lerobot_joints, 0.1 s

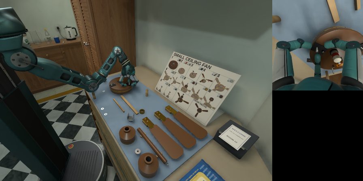R joints -33 40 92 -38 -108 -135, 527 220 61, 0 0 -100, -86 52 0, 39, tips 0 -26 136, 25 14 137, -24 14 137. Torso joints 594. Base. Camera 536 -562 566, 4 81 -58, 100 -7 -2
{"j1.pos": -33.5, "j2.pos": 40.4, "j3.pos": 92.1, "j4.pos": -37.7, "j5.pos": -108.5, "j6.pos": -135.5, "grip.pos": 26, "thumb_x.pos": 0.0, "thumb_y.pos": -26.4, "thumb_z.pos": 136.0, "index_x.pos": 24.8, "index_y.pos": 14.3, "index_z.pos": 136.7, "middle_x.pos": -24.4, "middle_y.pos": 14.1, "middle_z.pos": 136.6, "t1.pos": 593.9, "forward.pos": 0.0, "left.pos": 0.0, "turn_left.pos": 0.0}

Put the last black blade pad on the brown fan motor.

{"j1.pos": -33.5, "j2.pos": 40.6, "j3.pos": 92.2, "j4.pos": -37.8, "j5.pos": -108.6, "j6.pos": -135.6, "grip.pos": 27, "thumb_x.pos": 0.0, "thumb_y.pos": -27.7, "thumb_z.pos": 136.0, "index_x.pos": 25.0, "index_y.pos": 14.7, "index_z.pos": 136.8, "middle_x.pos": -24.6, "middle_y.pos": 14.5, "middle_z.pos": 136.7, "t1.pos": 593.9, "forward.pos": 0.0, "left.pos": 0.0, "turn_left.pos": 0.0}
